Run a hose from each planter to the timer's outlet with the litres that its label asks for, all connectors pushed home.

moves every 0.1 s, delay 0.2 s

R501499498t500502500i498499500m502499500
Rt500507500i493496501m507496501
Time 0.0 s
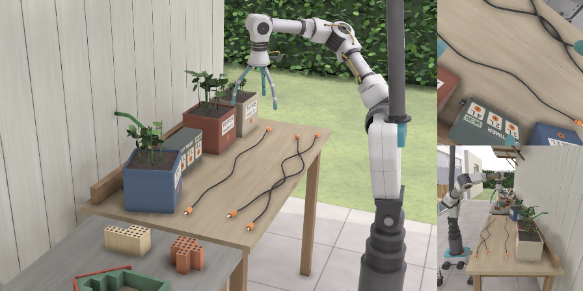C523 R539687799500600500468500405175t500404700i583548700m417548700e620631832

Rt500525505i476486506m524486506
Rt500531506i473485506m527485506
Rt500531504i473485504m527485504
Rt500531501i473485501m527485501
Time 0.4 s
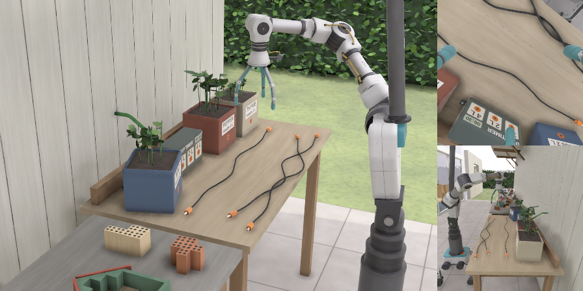C523 R539687799500600500468500405140t500423703i566538704m434538704e620631832

Rt500527499i477486499m523486499
Rt500521497i482489498m518489498
Rt500515496i488493496m512493496
Rt500511496i491495496m509495496
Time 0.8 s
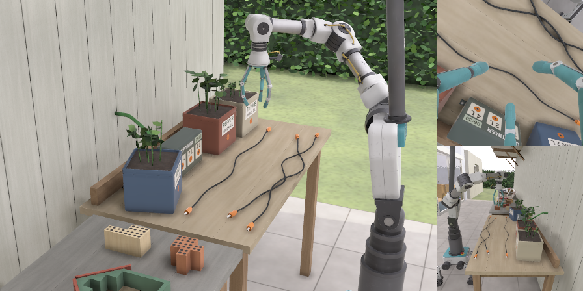C523 R539687799500600500468500405061t500464705i532519705m468519705e620631833

Ri493496496m507496496
hold
Rt500501499
hold
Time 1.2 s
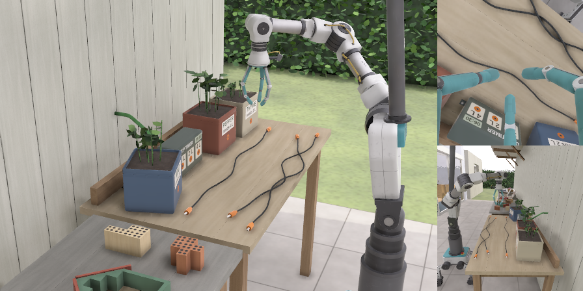C523 R539687799500600500468500405032t500477700i520511700m480511700e620631833

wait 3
R501498498
R501497497
hold
R501498498
hold
hold
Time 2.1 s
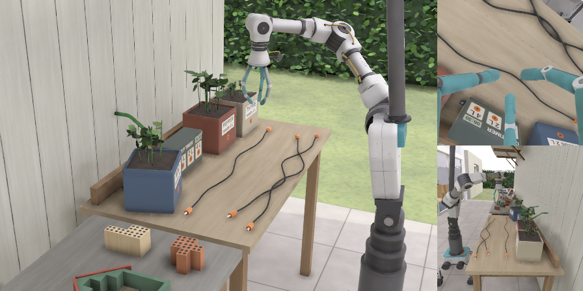C523 R539687799500600500468500405031t500478699i519511700m481511700e620631832

B499504503
B495516512
B491529521
B489535525
B491529520
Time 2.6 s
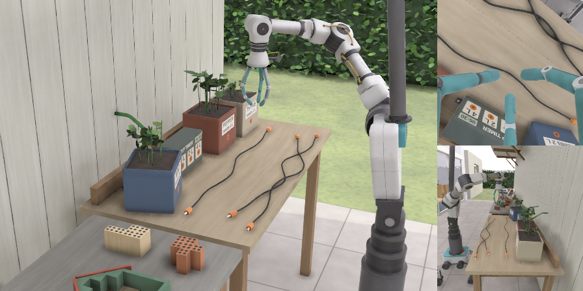C523 R538688794500600499470499405032t500478699i519511700m481511700e618631829

B496514510
hold
hold
R504501511
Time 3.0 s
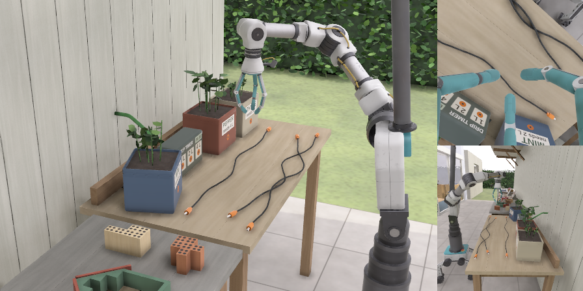C523 R532686771500600502475502403032t500478699i519511700m481511700e611630813

hold
hold
hold
hold
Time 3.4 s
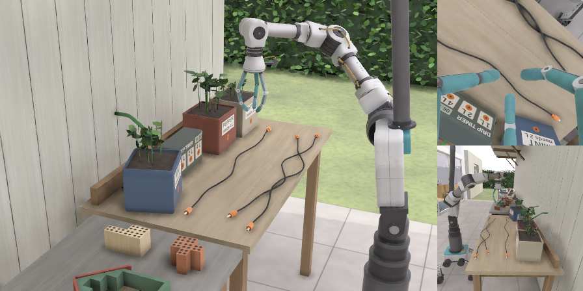C523 R534687779500600499474499403031t500478699i519511700m481511700e613631817

hold
hold
hold
R501499499 B500500500
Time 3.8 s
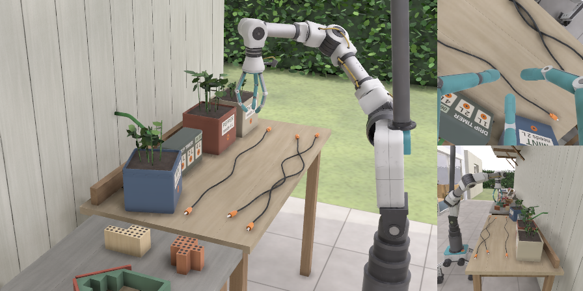C523 R533687776500600500474500403031t500478699i519511700m481511700e612630815

R501499497
R500501494498499500500
R498503490496498501500
R497506486493496501500
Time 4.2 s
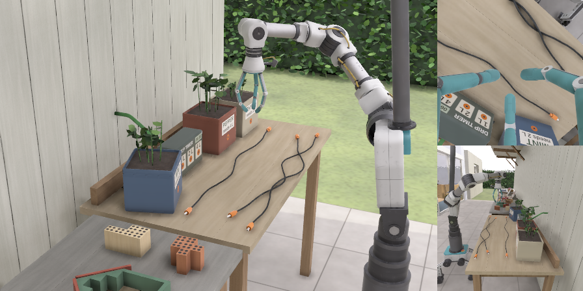C523 R533687776500600500474500403031t500478699i519511700m481511700e612631815

R496508482491495502500
R495510476488494502500
R494510471485493503500
R493511467483492504500
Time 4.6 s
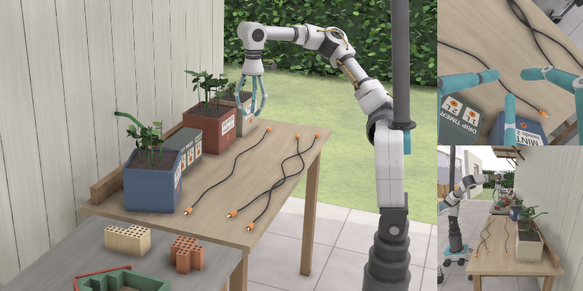C523 R532689771499600492479492403031t500478699i519511700m481511700e611633817

R493510463480492505500
R493507460477492506500
R492504458474492507500
R492499457472493508500
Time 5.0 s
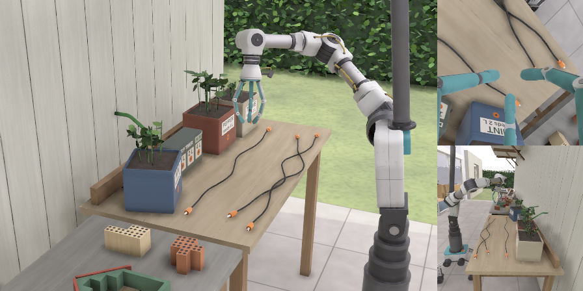C523 R529693759497596472488471405031t500478699i519511700m481511700e609639820

R491494458470495508500
R491488460469497509500
R489483465467499509500
R487477472466502510500
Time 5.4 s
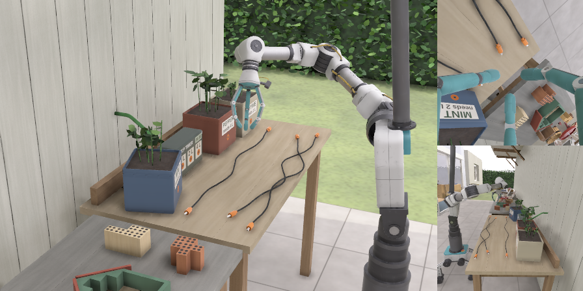C523 R526692742493581442499442418031t500478699i519511700m481511700e608650826

R485473481465506510500
R482469491465509510500
R480467502466513510500
R476467515467516509500
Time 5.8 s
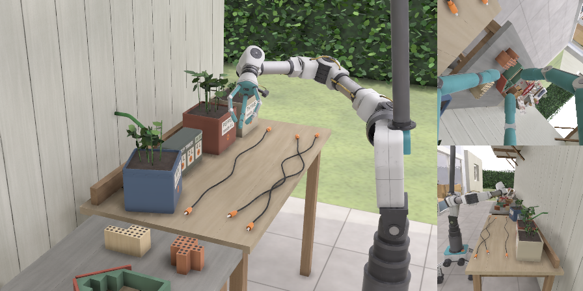C523 R521683732483552416505416446031t500478699i519511700m481511700e610664832

R473469528468520508500
R471474542470523506500
R470482555472527504500
R470491566475529501500
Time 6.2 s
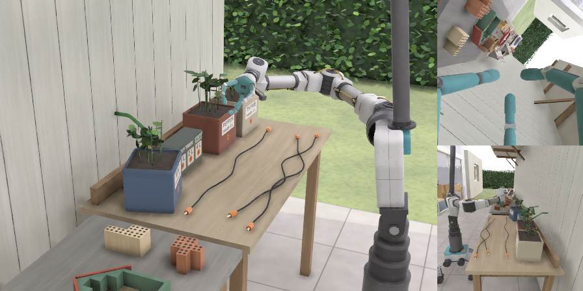C523 R511669737463516408507402480031t500478699i519511700m481511700e617679837

R472503575478531498500
R475514582481533495500
R481527586485534491500e546523507
R488539588488534488500e545518505
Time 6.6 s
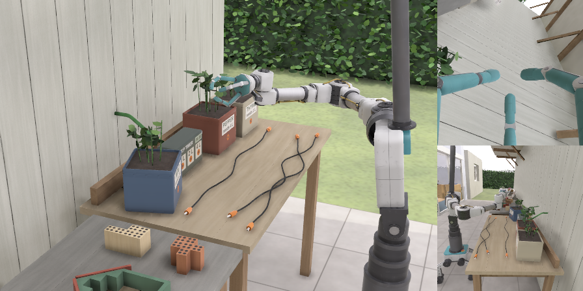C523 R499666761435492425505400507031t500478699i519511700m481511700e628692841

R495551587492533484500
R503562584495532480500
R512570580498530477500e545502502
R523575573500528475500e541499500
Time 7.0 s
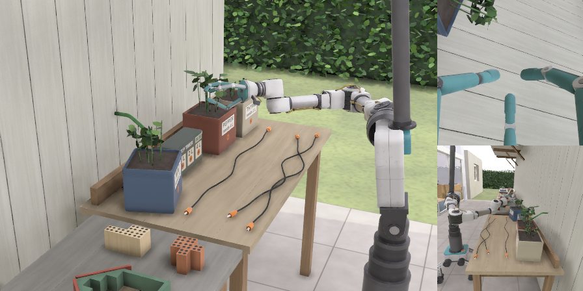C523 R492680793410495456496402519031t500478699i519511700m481511700e643698843

R533581563502524472500e539494499
R542582559504523468500e537486499
R547572563505524467500e529482499
R544552568505525469500
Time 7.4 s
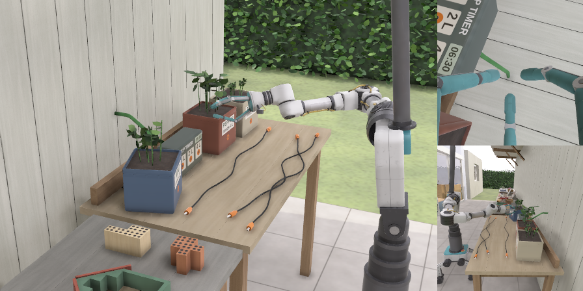C523 R499707819404522486475406524031t500478699i519511700m481511700e657698844

R540532570506525472500
R538519566506523474500
R540513559506521475500
R544511550504519475500
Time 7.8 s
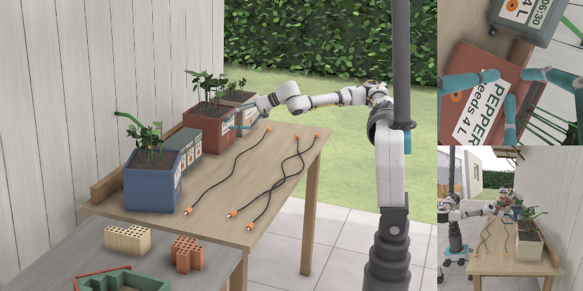C523 R514727844417554513451417529031t500478699i519511700m481511700e665693844

R547509541503517475500
R550506534502515475500
R551504527501512475500e493503501
R552502521500511476500e495506500
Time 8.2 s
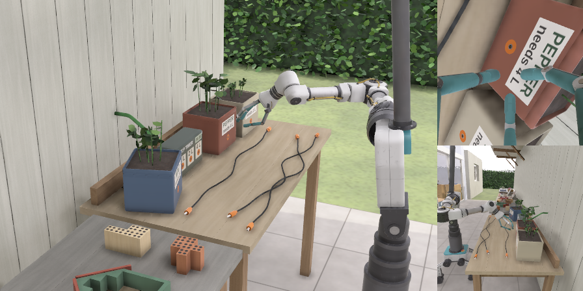C523 R529732863439573532437432537031t500478699i519511700m481511700e664692844

R551500515499509477500
R549498511498508478500
R547496506497506480500
R543495504497505481500
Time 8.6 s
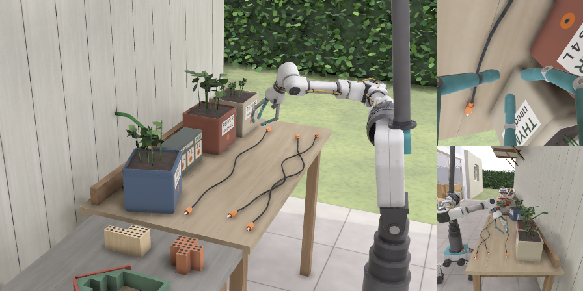C523 R548734871465586537426450545031t500478699i519511700m481511700e663692844

R541494502497504483500
R538493501497503484500
R534492501498502485500
R531492501499501486500
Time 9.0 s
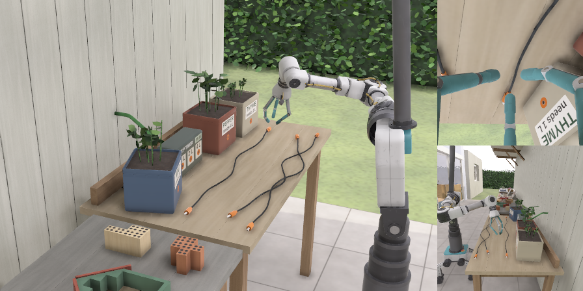C523 R564734873486592536420468551031t500478699i519511700m481511700e663692844

R528493502501499487500
R524494503502498488500
R520495503502498489500
R515496503502498492500
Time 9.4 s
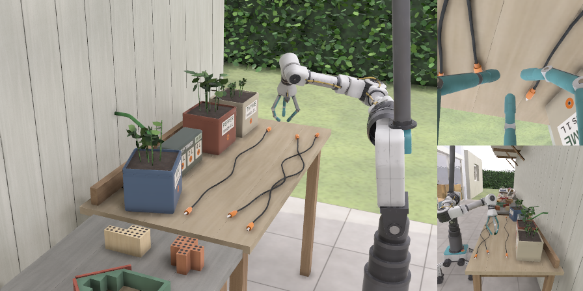C523 R575732874501594535416482551031t500478699i519511700m481511700e662691844

R509497501501499495500
hold
R502498499
hold
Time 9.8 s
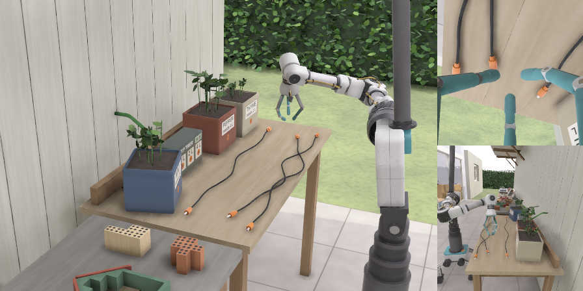C523 R580731875508593537414488549031t500478699i519511700m481511700e662691844

hold
R495503507
R488509516
R479518528
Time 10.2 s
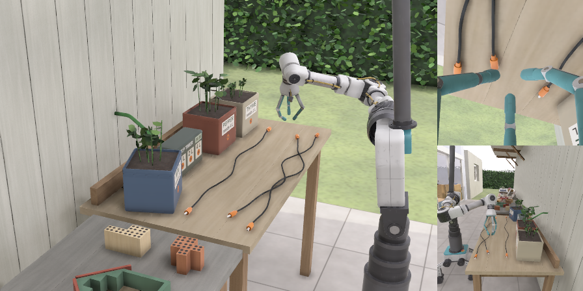C523 R580731876509593537414489549031t500478699i519511700m481511700e662691844

R473524537
R469527543
R467528546
R467528545
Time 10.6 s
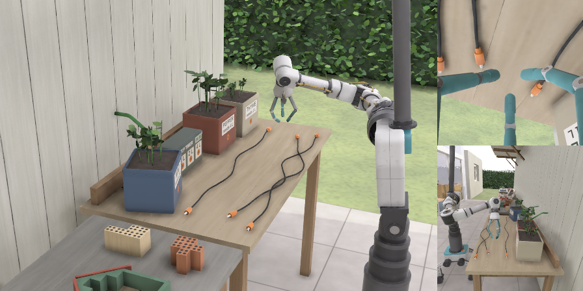C523 R573737885509593536414489549031t500478699i519511700m481511700e655697844

R469526543
R474522536
R480516527502500500500
R489508516
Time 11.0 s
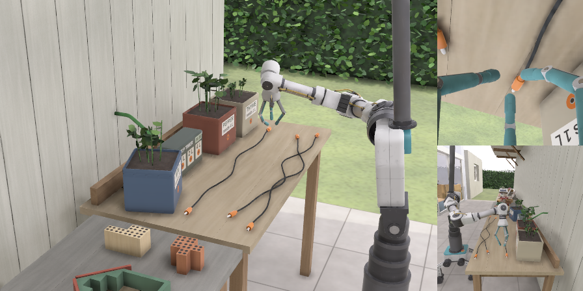C523 R562747901509593536414489550031t500478699i519511700m481511700e640705842

hold
R499499501
hold
hold
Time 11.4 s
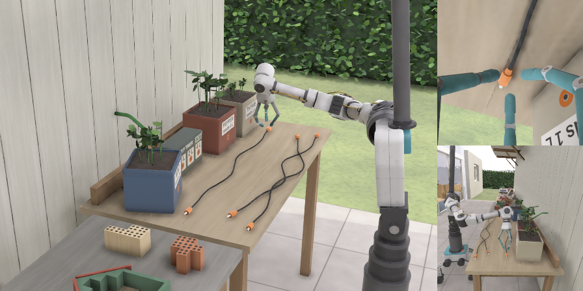C523 R558751906509593537414489550031t500478699i519511700m481511700e631706840

hold
R503507504
R505516510
R505523513
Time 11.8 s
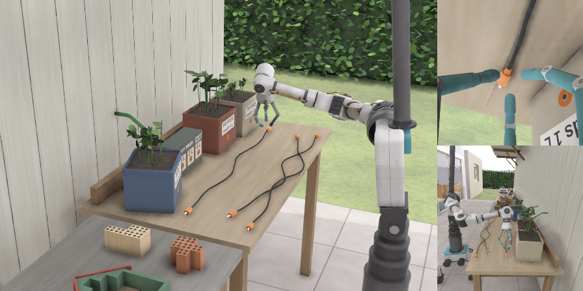C523 R557751906509592537414489549031t500478699i519511700m481511700e631707840

R504524511
R502520507
R502515503
R502509501
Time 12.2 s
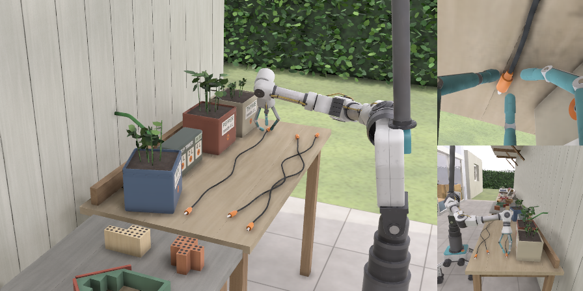C523 R559758911509593537414489549031t500478699i519511700m481511700e631708839

hold
Ri504500502
Rt500499500i506501502
hold
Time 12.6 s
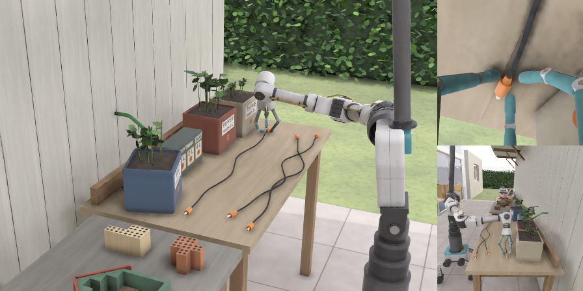C523 R559761911509592537414488549029t500478699i515511698m481511700e632709839

Ri508501503
Rt500503501i501498502m505497500
Ri500498502
Rt500504500i499498501m505497500
Rt500505500i499497501m501500500
Rt500501500i498497501
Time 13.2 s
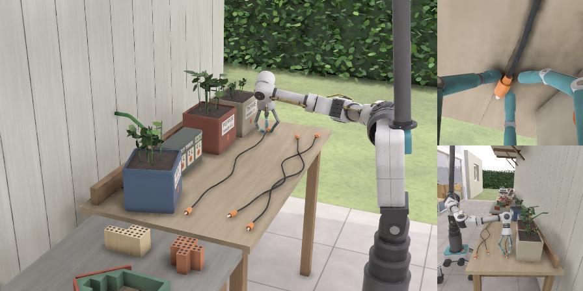C523 R559761911509592537414488549024t500480700i514510698m484509700e631709839

hold
Rt500499500i498497501
Ri498497500
Ri497497500
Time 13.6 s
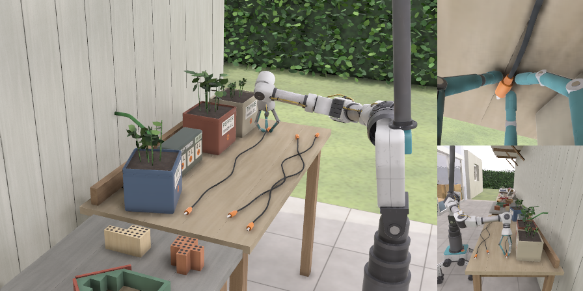C523 R559761911509592537414489549020t500482699i510508699m485510700e631709839

Ri497497500
hold
Rt500505499i495496498m508494497
Rt500511497i488492494m516490494
